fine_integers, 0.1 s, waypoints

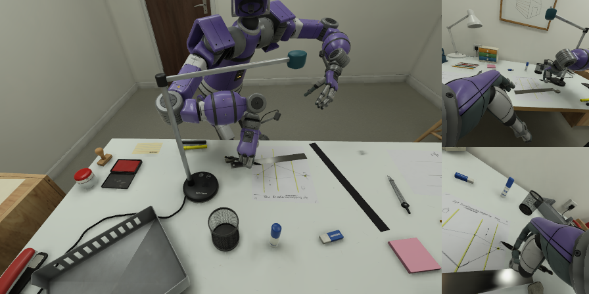R 440 -310 40, 0 0 -100, 51 -86 0, 0, tips 17 35 106, 19 54 108, 7 44 65, -10 42 58. L 405 92 140, -30 -65 -70, -83 54 -15, 96, tips 15 12 123, 21 -106 124, 4 -106 125, -13 -107 122. Camera 817 -687 602, -62 42 -66, 61 78 -8
44047,-31048,4013,-30305,-8230,-53,0,1750,3473,10635,1899,5385,10762,657,4366,6510,-1004,4157,5800,40493,9160,14027,11018,-21775,6417,9600,1508,1201,12308,2106,-10572,12421,399,-10627,12528,-1251,-10684,12157

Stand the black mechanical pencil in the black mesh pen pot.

45843,-33167,6102,-30568,-7575,-1456,32,1855,3840,10404,1972,4989,10548,653,4367,6500,-1002,4160,5792,40488,9118,14037,11137,-21846,6373,9600,1508,1201,12308,2106,-10572,12421,399,-10627,12528,-1251,-10684,12157
